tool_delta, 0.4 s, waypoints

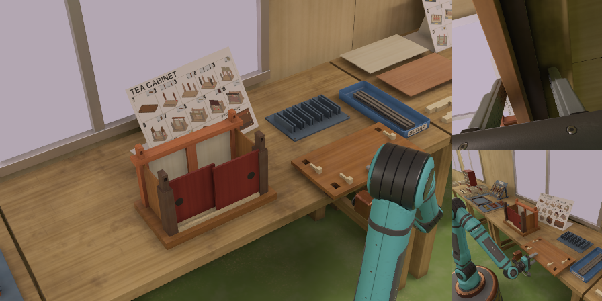R 389 1226 1494, -54 0 84, 0 100 0, 50. Base. Camera 2042, -3 59 80, 100 5 0

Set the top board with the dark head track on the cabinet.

R500500500500501500450 B499501500
